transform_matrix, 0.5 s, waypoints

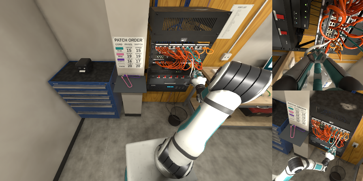R 578 -417 1168, 95 -29 13, -29 -64 71, 1, tips 0 -8 151, 8 -2 151, 5 8 149, -5 7 151, -9 -3 151. Base. Camera 21 173 1622, 68 -10 -73, -15 -99 0
matrix: 0.121 -0.294 0.948 0.578 0.713 -0.639 -0.289 -0.417 0.691 0.711 0.132 1.168; gripper: 0.001; thumb: 0.000 -0.008 0.151; index: 0.008 -0.002 0.151; middle: 0.005 0.008 0.149; ring: -0.005 0.007 0.151; little: -0.009 -0.003 0.151
base: 0.000 0.000 0.000

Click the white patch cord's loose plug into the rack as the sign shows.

matrix: 0.121 -0.292 0.949 0.578 0.714 -0.638 -0.288 -0.415 0.689 0.712 0.132 1.165; gripper: 0.063; thumb: 0.000 0.035 0.117; index: -0.044 0.014 0.100; middle: -0.022 -0.029 0.102; ring: 0.027 -0.038 0.100; little: 0.043 0.014 0.101
